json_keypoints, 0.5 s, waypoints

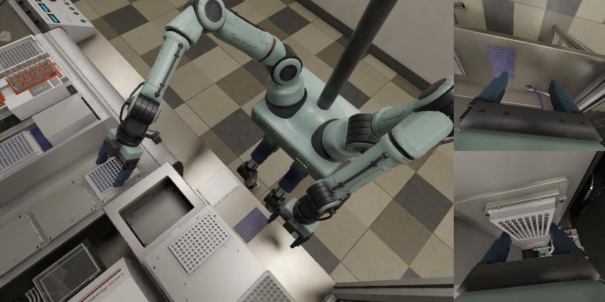R 588 -230 963, 67 0 -74, 0 100 0, 80. L 305 211 875, 28 0 -96, 0 100 0, 84. Camera 582 174 1698, -35 -29 -89, -74 66 7
{"right": {"points": [507.5, -230.4, 1052.2, 587.8, -280.3, 963.1, 587.9, -180.7, 963.1]}, "left": {"points": [271.6, 210.5, 990.1, 304.4, 262.9, 874.8, 304.9, 158.6, 874.7]}}

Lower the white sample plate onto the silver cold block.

{"right": {"points": [507.6, -230.4, 1086.4, 587.9, -277.1, 997.3, 587.9, -183.9, 997.3]}, "left": {"points": [271.6, 210.4, 990.1, 304.3, 263.0, 874.8, 304.9, 158.6, 874.7]}}
